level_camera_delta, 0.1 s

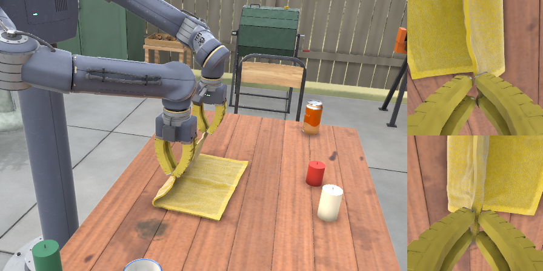R -51 523 865, -1 100 1, 95 1 -32, 2. L 35 524 1120, -1 100 0, -95 -1 31, 2. Camera 1370, 2 44 90, 100 -4 0

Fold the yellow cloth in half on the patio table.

R542522487499499500499 L543521487500500499499
